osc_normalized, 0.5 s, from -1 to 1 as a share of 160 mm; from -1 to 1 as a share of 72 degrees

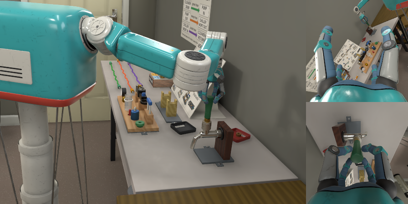R 205 -610 1130, 1 0 -100, 34 94 0, 33, tips 0 -23 122, 23 0 123, 0 23 123, -24 0 123. L 438 187 1301, -18 -98 -7, -98 18 -4, 126, tips 0 73 123, 73 0 123, 0 -73 123, -73 0 123. Base. Camera -998 -710 1561, 90 24 -36, 27 -96 5

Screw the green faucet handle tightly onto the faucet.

[0.000, -0.002, 0.004, -0.008, 0.003, 0.761, 0.41, 0.000, -0.015, 0.006, 0.000, 0.000, 0.000, 0.000, 0.013, 0.007, -0.007, 0.000, 0.000, 0.000, 0.000, 0.000, 0.000, 0.000, 0.000, -1.00, 0.000, 0.000, 0.000, 0.000, 0.000, 0.000, 0.000, 0.000, 0.000, 0.000, 0.000, 0.000, 0.000, 0.000, 0.000]
